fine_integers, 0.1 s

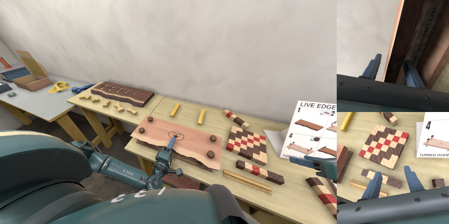R 473 -351 169, 57 28 -77, 44 -90 0, 50. L 427 133 64, 100 -4 0, 0 0 -100, 50. Base. Camera 107 32 574, 70 28 -66, 38 -93 0
47274,-35094,16870,-27483,-6347,-9911,4959,42733,13343,6427,-11931,12339,-12379,5032,0,0,0

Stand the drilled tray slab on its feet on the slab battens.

47276,-35096,16870,-27482,-6346,-9912,4959,42825,13383,6527,-11919,12348,-12397,5032,0,8,1
